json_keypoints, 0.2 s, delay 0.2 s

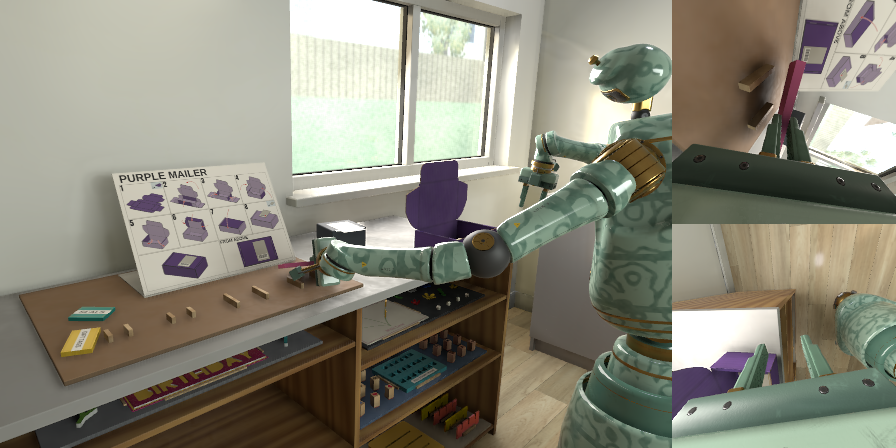R 412 -317 143, 17 0 -99, -99 0 -17, 47. L 715 441 70, 80 -50 -33, 28 -17 94, 9. Base. Camera -17 1275 440, 61 -76 -23, -78 -62 1
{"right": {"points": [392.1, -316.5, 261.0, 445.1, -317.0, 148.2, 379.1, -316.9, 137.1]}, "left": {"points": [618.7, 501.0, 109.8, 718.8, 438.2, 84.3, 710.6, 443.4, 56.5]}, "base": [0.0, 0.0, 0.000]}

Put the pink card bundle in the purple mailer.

{"right": {"points": [391.3, -316.6, 261.4, 444.4, -317.1, 148.7, 378.4, -317.0, 137.5]}, "left": {"points": [604.3, 506.4, 197.7, 702.6, 445.2, 164.6, 696.5, 448.9, 145.9]}, "base": [-0.1, 0.0, 0.000]}
